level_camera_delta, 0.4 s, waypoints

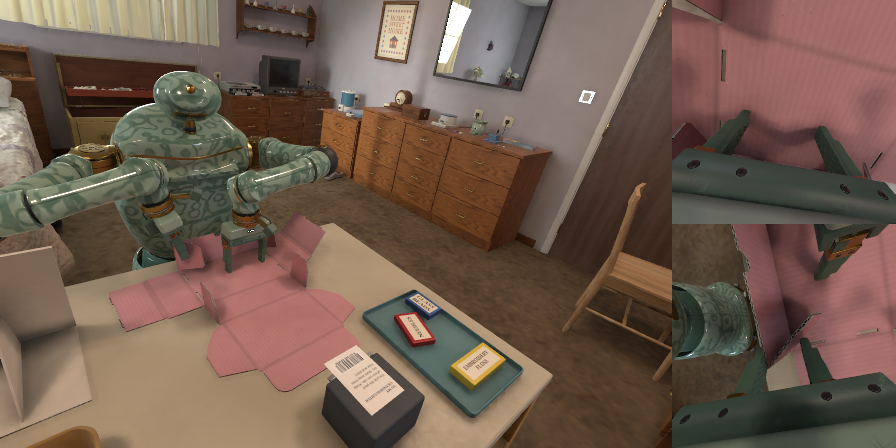R -325 494 746, 21 96 20, 66 1 -75, 42. L -172 536 783, 0 100 0, -75 0 -66, 86. Base. Camera 550, 6 45 89, 99 -13 0

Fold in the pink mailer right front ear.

R523511515503499496470 L500509499501500500501 B500500500
